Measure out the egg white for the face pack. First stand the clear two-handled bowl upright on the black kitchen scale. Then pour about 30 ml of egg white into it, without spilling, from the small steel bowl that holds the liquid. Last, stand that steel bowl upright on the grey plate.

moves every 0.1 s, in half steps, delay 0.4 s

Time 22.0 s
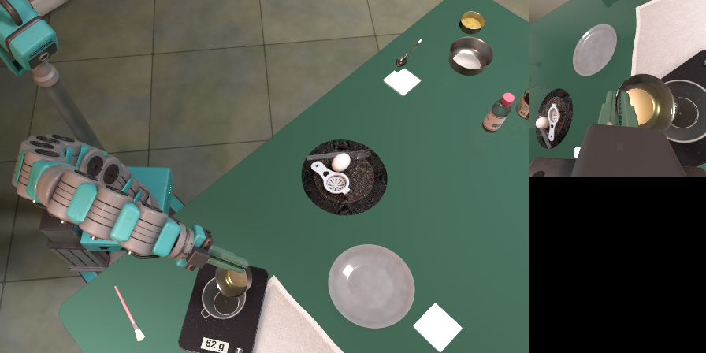C562 R479761332574566489442556441005e376726371

R494494494510504489500
R495496496508502490500
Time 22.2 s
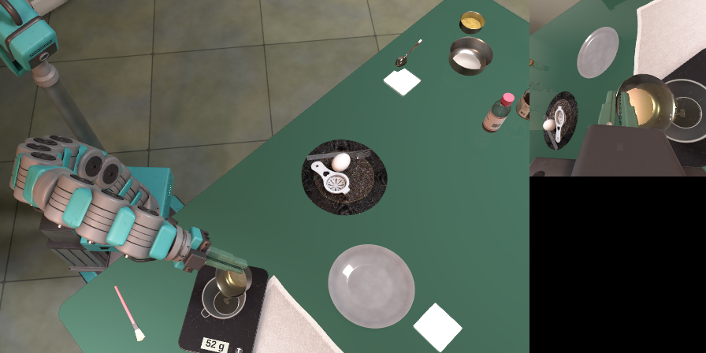C562 R479760331577563491443561445005e375727369

R497496495507502491500
R498496497506502494500
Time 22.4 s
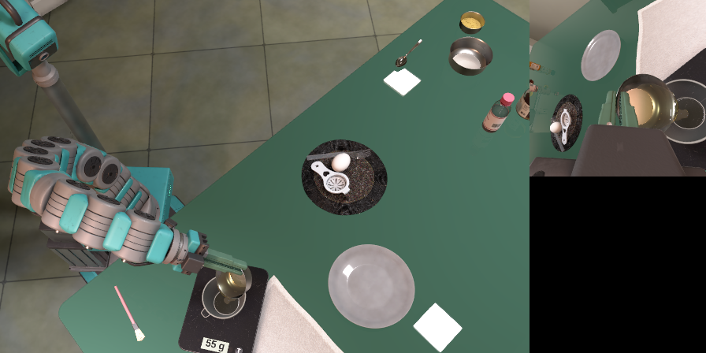C562 R479759330579561492445565447005e373728368

R499496498502502496500
hold
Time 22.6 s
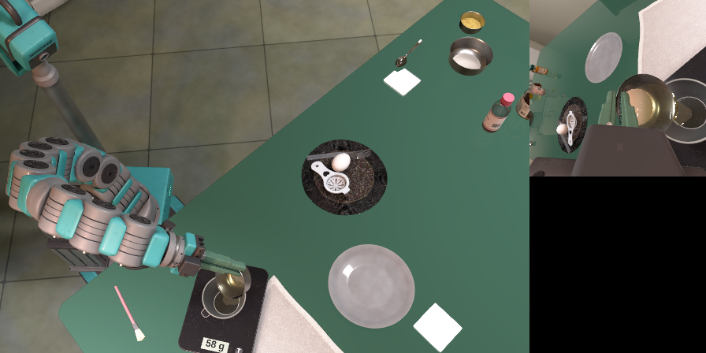C562 R478759330582557494447570452005e371730366

R500498500
hold
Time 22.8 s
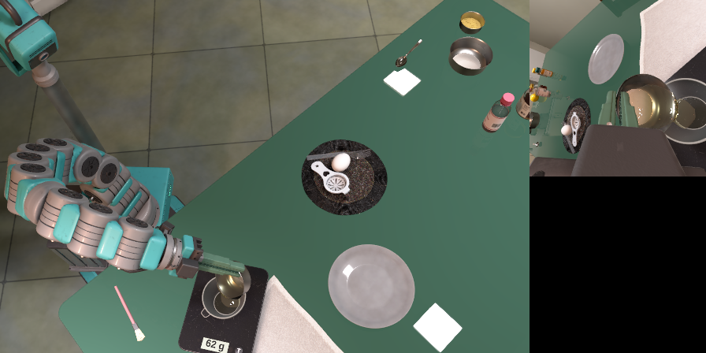C562 R478759329583555494449572454005e369731365

hold
hold
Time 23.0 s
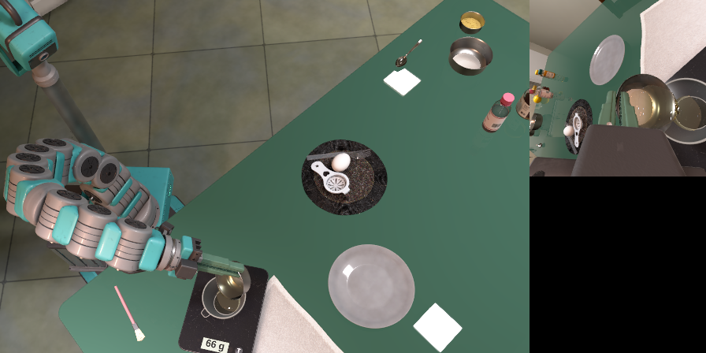C562 R478758329584554494449573454005e368732365

hold
hold
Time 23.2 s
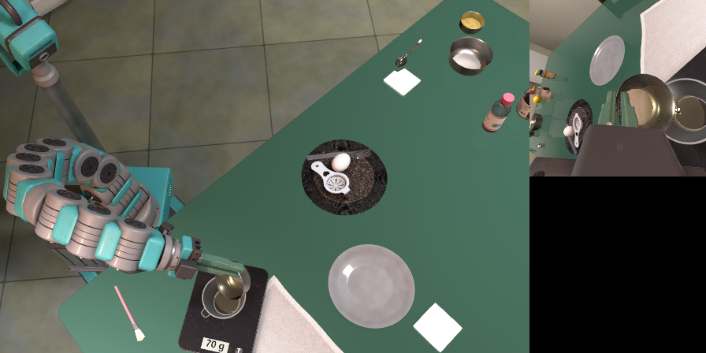C562 R478758329584554494449573454005e368732365

hold
hold
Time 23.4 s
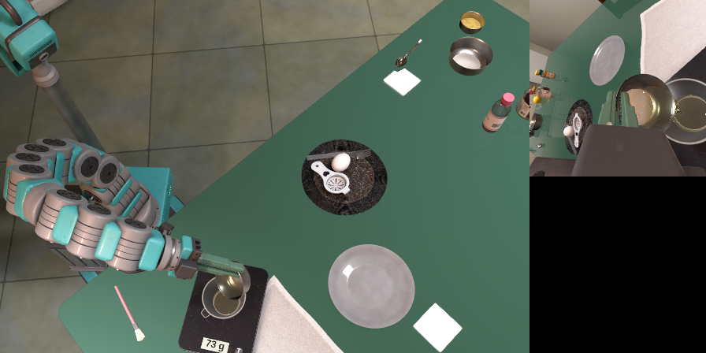C562 R478758329584554494449573454005e368732365

hold
hold
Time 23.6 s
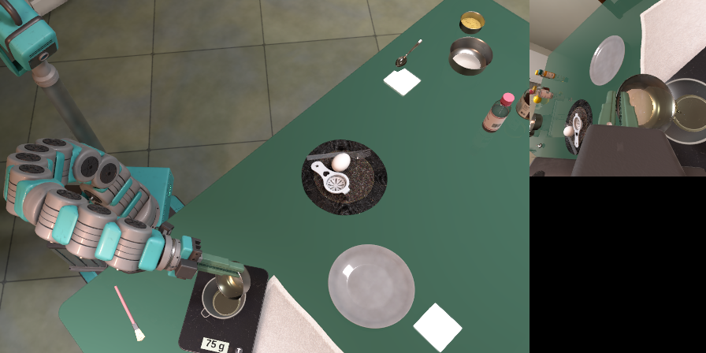C562 R478758329584554494449573454005e368732365

hold
hold
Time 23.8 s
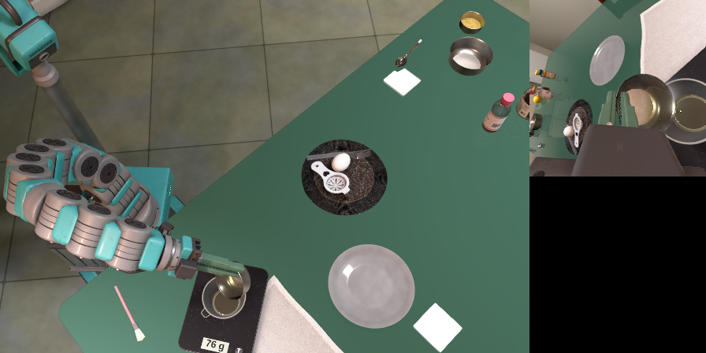C562 R478758329584554494449573454005e368732365

R501500502499500503500
R502500503496498505500
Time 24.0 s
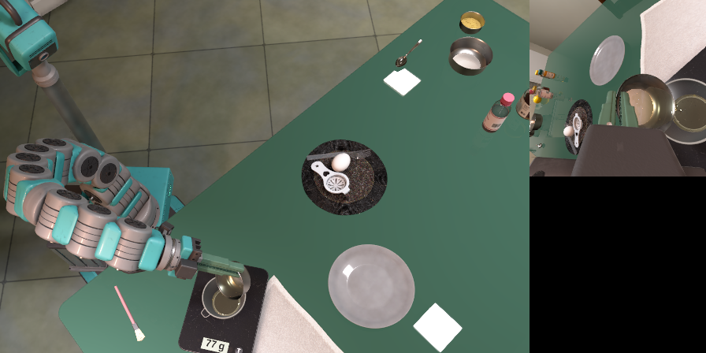C562 R478758329584554494449573454005e368732365

R504502507492496510500
R505506509488496514500
